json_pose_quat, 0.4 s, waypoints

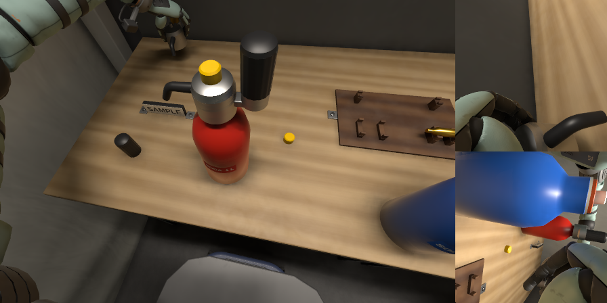R 459 -304 168, 68 25 -69, -37 93 -2, 13, tips 12 21 104, 13 57 105, 5 36 62. L 748 293 78, 26 17 -95, -56 83 0, 44, tips 14 -9 105, 18 -66 105, 3 -65 105. Base. Head 12 43. Camera 243 17 395, 44 15 -88, 20 -98 -7
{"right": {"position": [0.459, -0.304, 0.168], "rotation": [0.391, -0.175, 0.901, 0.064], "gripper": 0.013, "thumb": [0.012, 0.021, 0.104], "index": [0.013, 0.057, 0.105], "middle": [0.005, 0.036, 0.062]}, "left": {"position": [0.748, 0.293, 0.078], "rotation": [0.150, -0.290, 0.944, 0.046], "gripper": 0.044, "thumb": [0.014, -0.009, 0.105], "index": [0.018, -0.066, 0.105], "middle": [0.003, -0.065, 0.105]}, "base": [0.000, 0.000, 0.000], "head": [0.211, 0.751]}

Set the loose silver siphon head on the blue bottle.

{"right": {"position": [0.458, -0.305, 0.168], "middle": [0.005, 0.036, 0.061]}, "left": {"position": [0.691, 0.292, 0.177], "rotation": [0.149, -0.290, 0.944, 0.045], "gripper": 0.029, "thumb": [0.016, -0.042, 0.096], "index": [0.017, -0.044, 0.100], "middle": [0.004, -0.053, 0.102]}, "head": [0.208, 0.752]}
